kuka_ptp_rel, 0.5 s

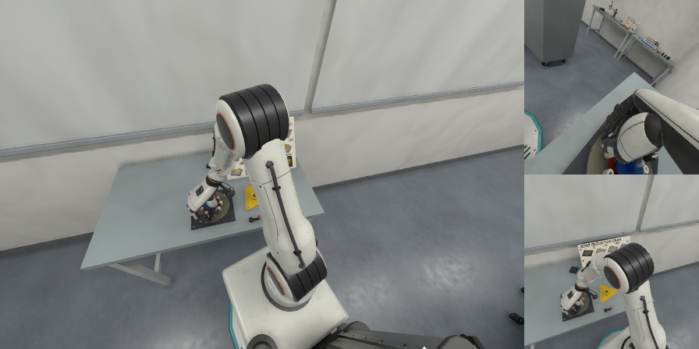R joints -5 24 124 -112 -55 69, 452 168 51, -7 -2 -100, 0 100 -2, 12, tips 22 50 177, 34 83 178, 9 83 177, -15 61 80, -31 59 72. Torso joints 542. Camera 9 121 804, 56 -30 -77, -47 -88 0

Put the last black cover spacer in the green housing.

PTP_REL {A1 -0.07, A2 -1.50, A3 -0.06, A4 -0.78, A5 -1.09, A6 2.04}
GRIP(21.5)
SET_thumb({thumb_x 0.0, thumb_y -2.7, thumb_z -0.5})
SET_index({index_x 0.0, index_y 2.0, index_z 0.0})
SET_middle({middle_x 0.0, middle_y 2.1, middle_z 1.0})
SET_ring({ring_x 0.6, ring_y -3.6, ring_z 11.4})
SET_little({little_x -0.1, little_y -2.0, little_z 7.5})
